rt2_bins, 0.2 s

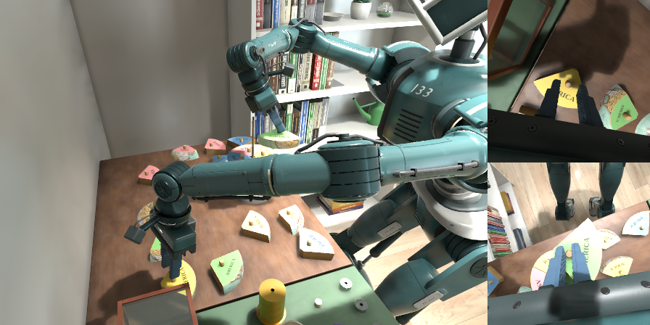R 407 -49 242, -46 -8 -88, -19 98 1, 11. L 649 278 72, 13 11 -99, 63 -78 0, 26. Base. Camera 481 727 616, 2 -85 -53, -100 -3 -1

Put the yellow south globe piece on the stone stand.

0 150 139 113 128 128 177 255 128 128 128 128 128 128 195 128 128 128
